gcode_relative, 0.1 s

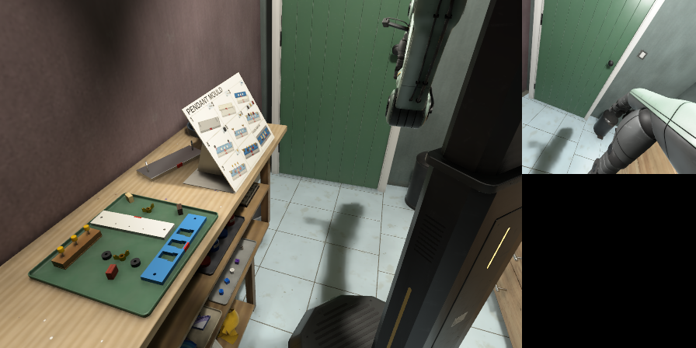R 474 -398 282, 15 -3 -99, 53 -84 11, 115, tips 19 -13 148, 27 125 149, 5 126 150, -16 126 145. Base. Camera -371 599 585, 76 -37 -54, -44 -90 -2

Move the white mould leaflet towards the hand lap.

M100 (base) 2.3 0.0 2.2
